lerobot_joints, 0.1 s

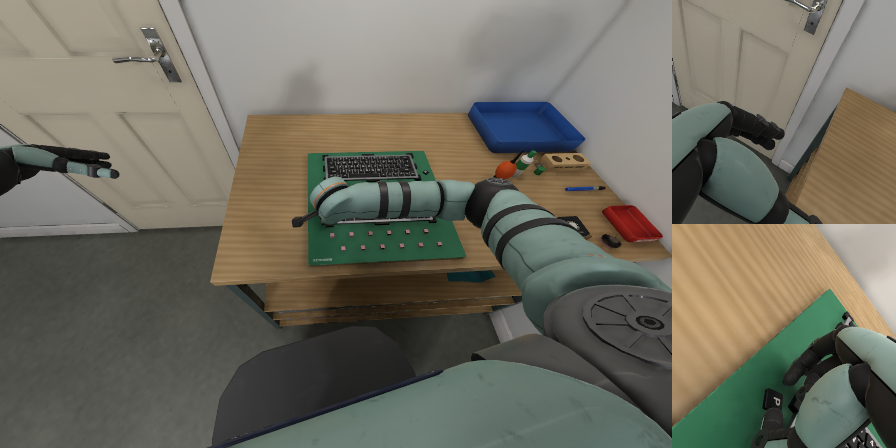R joints 58 40 -67 110 56 -100 113, 486 -89 834, 0 0 -100, 100 -5 0, 14, tips 14 21 90, 14 58 91, 5 37 62. L joints 34 94 -15 131 91 -60 134, 465 241 1102, 27 -78 -57, -79 -52 33, 81, tips 13 10 103, 18 -89 104, 3 -89 105. Torso joints 247. Camera 128 -18 1359, 51 -16 -84, -26 -97 3
{"right_j1.pos": 58.0, "right_j2.pos": 40.4, "right_j3.pos": -67.0, "right_j4.pos": 109.5, "right_j5.pos": 56.0, "right_j6.pos": -100.0, "right_j7.pos": 113.3, "right_grip.pos": 17, "right_thumb_x.pos": 14.0, "right_thumb_y.pos": 20.9, "right_thumb_z.pos": 90.0, "right_index_x.pos": 14.3, "right_index_y.pos": 57.8, "right_index_z.pos": 91.4, "right_middle_x.pos": 5.2, "right_middle_y.pos": 36.6, "right_middle_z.pos": 62.3, "left_j1.pos": 34.0, "left_j2.pos": 94.2, "left_j3.pos": -14.8, "left_j4.pos": 131.4, "left_j5.pos": 91.5, "left_j6.pos": -59.6, "left_j7.pos": 134.5, "left_grip.pos": 100, "left_thumb_x.pos": 12.7, "left_thumb_y.pos": 10.3, "left_thumb_z.pos": 103.3, "left_index_x.pos": 17.8, "left_index_y.pos": -89.0, "left_index_z.pos": 104.3, "left_middle_x.pos": 3.4, "left_middle_y.pos": -89.5, "left_middle_z.pos": 105.3, "t1.pos": 247.2}

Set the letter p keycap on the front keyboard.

{"right_j1.pos": 58.1, "right_j2.pos": 40.3, "right_j3.pos": -68.1, "right_j4.pos": 109.0, "right_j5.pos": 55.0, "right_j6.pos": -98.9, "right_j7.pos": 113.5, "right_grip.pos": 17, "right_thumb_x.pos": 13.8, "right_thumb_y.pos": 20.9, "right_thumb_z.pos": 90.0, "right_index_x.pos": 14.1, "right_index_y.pos": 57.1, "right_index_z.pos": 91.5, "right_middle_x.pos": 5.2, "right_middle_y.pos": 35.9, "right_middle_z.pos": 62.4, "left_j1.pos": 34.0, "left_j2.pos": 94.2, "left_j3.pos": -14.8, "left_j4.pos": 131.4, "left_j5.pos": 91.4, "left_j6.pos": -59.6, "left_j7.pos": 134.5, "left_grip.pos": 100, "left_thumb_x.pos": 12.7, "left_thumb_y.pos": 10.2, "left_thumb_z.pos": 103.3, "left_index_x.pos": 17.8, "left_index_y.pos": -89.0, "left_index_z.pos": 104.3, "left_middle_x.pos": 3.4, "left_middle_y.pos": -89.4, "left_middle_z.pos": 105.3, "t1.pos": 247.4}
